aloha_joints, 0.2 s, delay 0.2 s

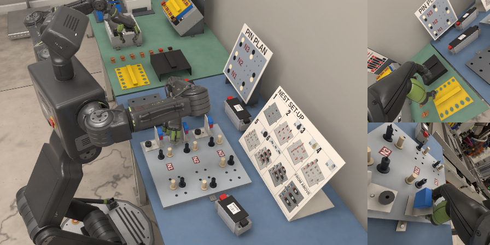R joints 94 17 -117 94 -70 97 14, 370 -121 23, -11 8 -99, -56 -83 0, 17, tips 9 30 124, 25 60 125, 5 63 125, -10 42 57, -22 42 51. L joints 86 85 -70 111 92 -68 7, 445 374 220, 0 -1 -100, -94 35 0, 34, tips 15 -23 124, 24 -72 125, 6 -71 125, -10 -40 66, -21 -39 59. Torso joints 445. Base. Camera -232 -1077 1174, 41 60 -69, 82 -57 0
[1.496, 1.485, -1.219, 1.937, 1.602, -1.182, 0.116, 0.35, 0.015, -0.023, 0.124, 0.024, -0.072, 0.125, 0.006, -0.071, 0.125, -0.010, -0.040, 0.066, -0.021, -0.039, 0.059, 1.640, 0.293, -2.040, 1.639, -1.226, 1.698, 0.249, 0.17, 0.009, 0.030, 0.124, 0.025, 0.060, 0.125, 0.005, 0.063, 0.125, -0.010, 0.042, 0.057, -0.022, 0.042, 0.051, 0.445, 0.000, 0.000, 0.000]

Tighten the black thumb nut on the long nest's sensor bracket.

[1.496, 1.484, -1.220, 1.935, 1.602, -1.181, 0.115, 0.36, 0.015, -0.023, 0.124, 0.024, -0.071, 0.125, 0.006, -0.072, 0.125, -0.010, -0.040, 0.065, -0.021, -0.039, 0.059, 1.624, 0.331, -2.022, 1.612, -1.150, 1.669, 0.380, 0.01, 0.024, 0.061, 0.110, 0.021, 0.046, 0.119, 0.005, 0.049, 0.118, -0.010, 0.043, 0.056, -0.022, 0.042, 0.051, 0.445, 0.000, 0.000, 0.000]
